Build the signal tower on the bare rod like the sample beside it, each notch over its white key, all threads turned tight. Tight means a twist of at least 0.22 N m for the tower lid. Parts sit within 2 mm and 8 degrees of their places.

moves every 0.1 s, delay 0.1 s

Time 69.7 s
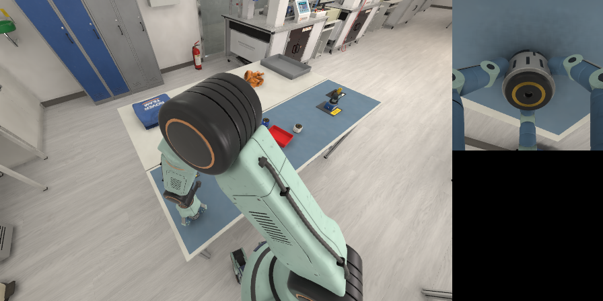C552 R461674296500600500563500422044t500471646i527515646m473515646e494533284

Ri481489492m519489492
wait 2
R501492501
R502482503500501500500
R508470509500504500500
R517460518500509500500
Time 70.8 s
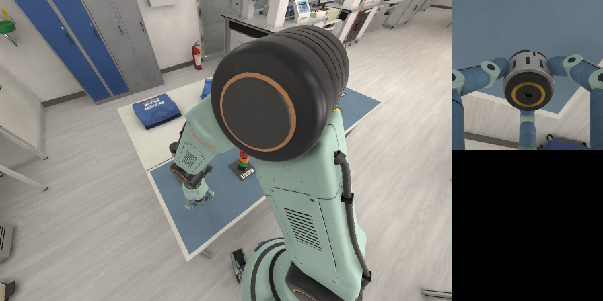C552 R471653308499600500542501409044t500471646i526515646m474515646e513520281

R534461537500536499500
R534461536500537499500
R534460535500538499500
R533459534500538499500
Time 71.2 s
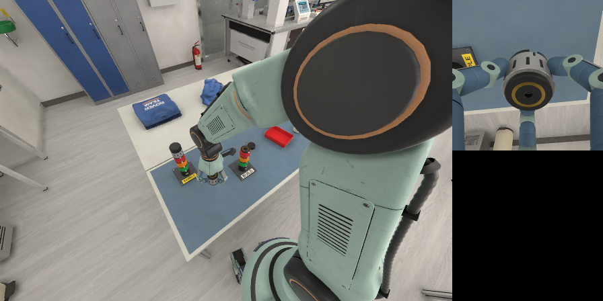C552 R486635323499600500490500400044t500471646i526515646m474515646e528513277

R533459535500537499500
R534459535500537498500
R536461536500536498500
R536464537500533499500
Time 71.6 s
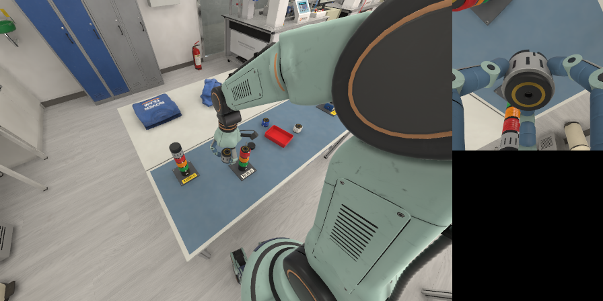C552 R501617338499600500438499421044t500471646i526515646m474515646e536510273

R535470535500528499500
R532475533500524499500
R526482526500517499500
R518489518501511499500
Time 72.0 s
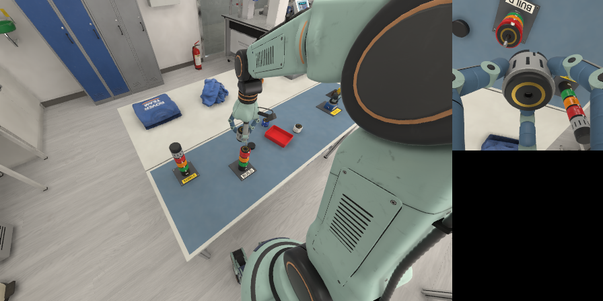C552 R516603353499600499411499455044t500471646i526515646m474515646e539511276

R509495509
hold
hold
hold
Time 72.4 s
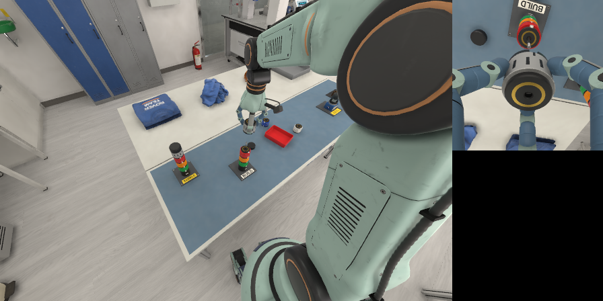C552 R521600358500600500407500464044t500471646i526515646m474515646e539512278

hold
R500505500
R499512500
R499521500
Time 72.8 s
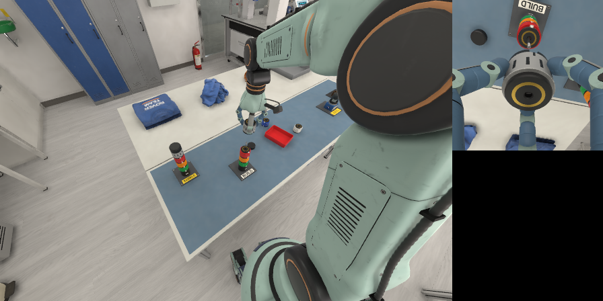C552 R521601358500600500407500464044t500471646i526515646m474515646e539512279

R499528500499501500500
R499530501
R500530500500500500500
R500523500
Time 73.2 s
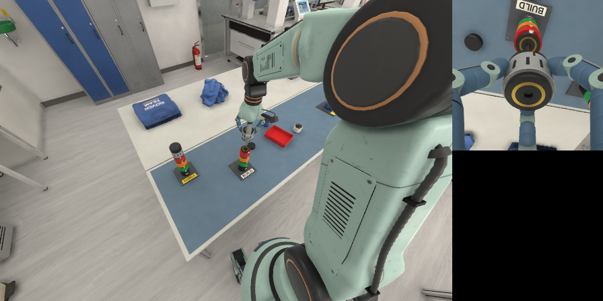C552 R520612358500600499406500465044t500471646i526515646m474515646e538514283

R500516499
R500513499
R500513500
R500519500
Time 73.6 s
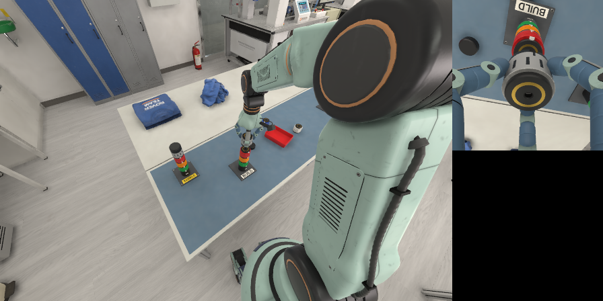C552 R520620358500600499406500465044t500471646i526515646m474515646e537515286

R500523500
R500521500
R500515500i481490492m519491492
R500509500
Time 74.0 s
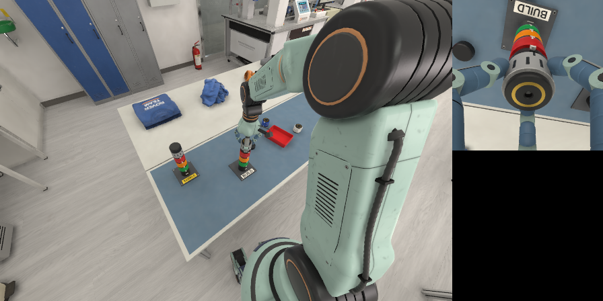C552 R520629358500600499406500465044t500471646i527515646m474515646e536518290

R500505500
hold
hold
R500501500t500511496i485492495m514492495
Rt500504499i495497499m505497499
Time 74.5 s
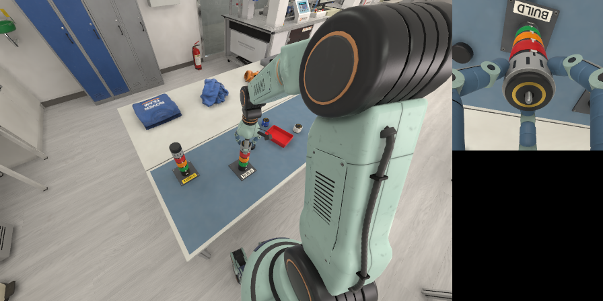C552 R520632358500600500406500465045t500471646i527515646m473516646e536518291

Rt500499500i501500500m499501500
Rt500497500i503502500m497502500
Rt500495500i504502500m496502500
Rt500493500i505503500m495503500
Ri503502500m496502500
hold
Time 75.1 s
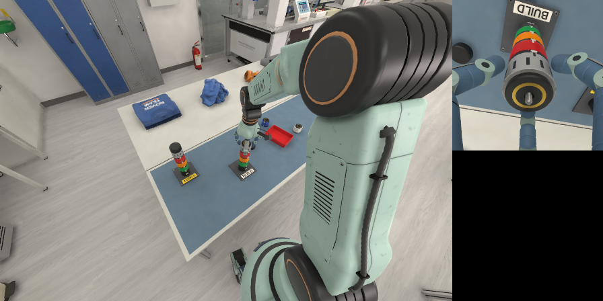C552 R520632358500600499406500465056t500464646i532518646m469518646e536518291

hold
hold
R500495500t500496500i504502500m496502500
R500489500
R501483500i503502500
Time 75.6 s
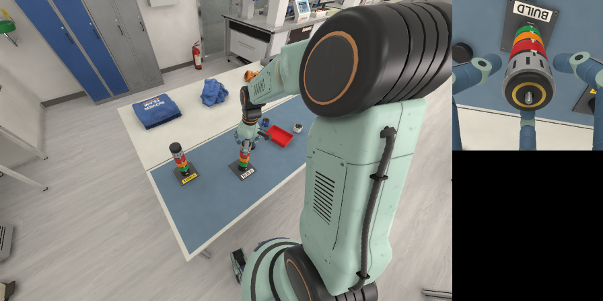C552 R520631358500600499406500465061t500462646i533519646m467519646e536518291

R502479502
R506475507500499500500
R511475512500497500500
R519481521500492500500
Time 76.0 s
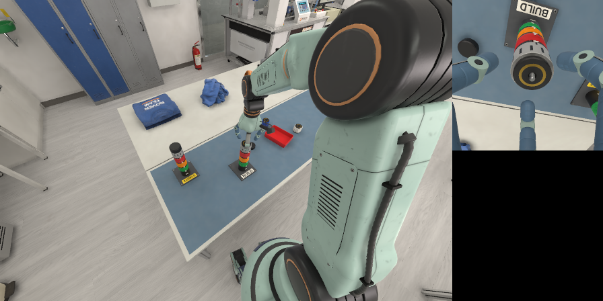C552 R522622359500600500407500464067t500459646i536521646m464521646e537516288

R526491529500487500500
R528506534500483500500
R524519536500480500500
R516534536500477500500
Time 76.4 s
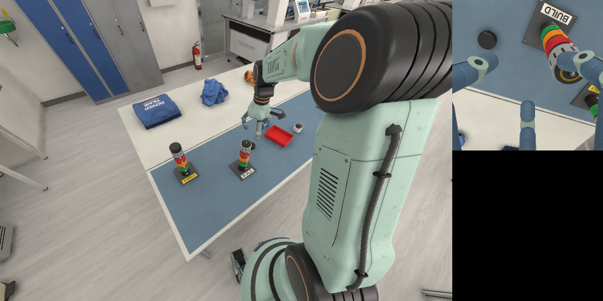C552 R531618371500600500415500448067t500459646i536521646m464521646e540519294

R508546534500474500500
R502553531501474500500
R499554528501475501500
R498553524501477501500
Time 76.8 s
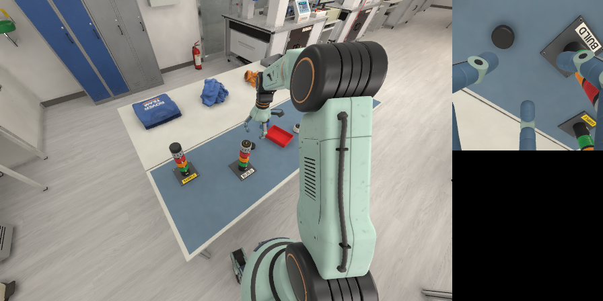C552 R536636386500600499439499420067t500459646i536521646m464521646e541533311

R498548519501482500500
R498536511502489500500
R498525505502495500500
R499512501501498500500
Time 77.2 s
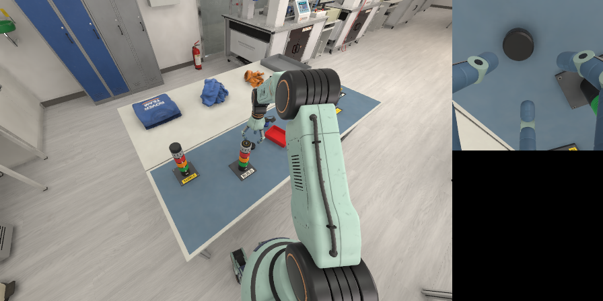C552 R536656394500600499463499407067t500459646i536521646m464521646e540547322

hold
hold
hold
R500504502
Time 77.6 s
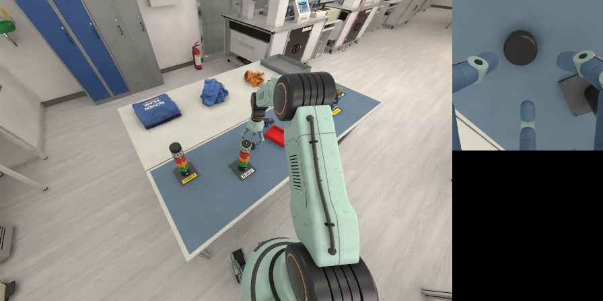C552 R535659395500600500465500406067t500459646i536521646m464521646e540549324

R501508504
R502515507
R502521508
R501527505
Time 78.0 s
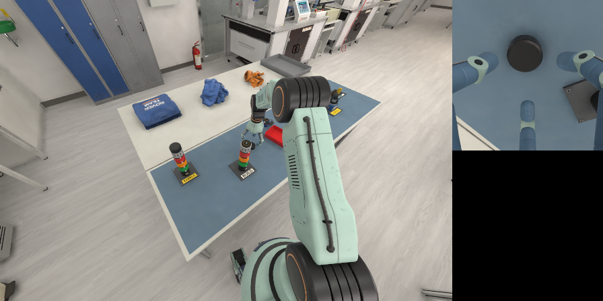C552 R536664397500600500465500406067t500459646i536521646m464521646e540552326

R501528502
R500523500
R500515500
R500509499
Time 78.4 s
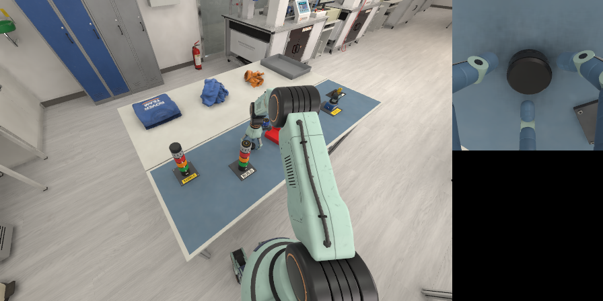C552 R536674398500600500465500406067t500459646i536521646m464521646e540559330

R500505500
hold
R500501500
hold
